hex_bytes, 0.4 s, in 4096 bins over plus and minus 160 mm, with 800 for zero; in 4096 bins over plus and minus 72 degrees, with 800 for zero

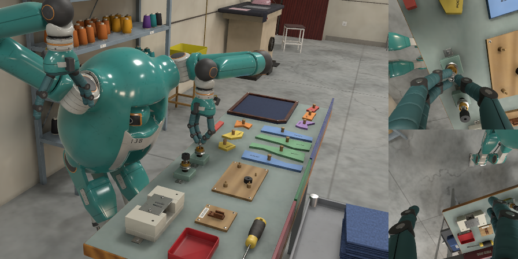R -307 369 981, 0 100 0, 65 0 76, 126, tips 0 -75 146, 12 74 147, -12 74 147. L 57 558 1257, 0 100 -1, 74 -1 -67, 2, tips 0 10 145, 12 -10 147, -12 -8 147. Base. Camera 1495, 2 39 92, 100 -6 0

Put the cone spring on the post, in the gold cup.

8008008008008008000008008008008008008008008008008027FF884800800800FFF800800800800800800800800800800800800
